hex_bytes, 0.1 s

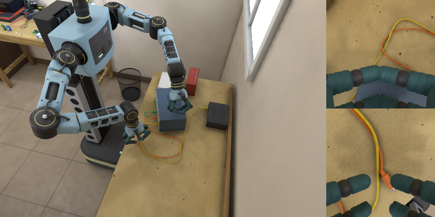R -106 902 550, 12 99 -3, -90 10 -43, 19, tips 19 -18 109, 19 18 109, -19 17 109, -19 -18 109. L 102 807 637, 15 84 -53, -97 2 -24, 0, tips 19 3 108, 19 -6 110, -19 -5 107, -19 5 107. Base. Camera 946, 2 77 64, 100 -2 0

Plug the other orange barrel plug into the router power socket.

80E7FD8507D07B7674D4A800800800800800800800800800800800800800800800800800800FFF800800800800800800800800800800800800800800800
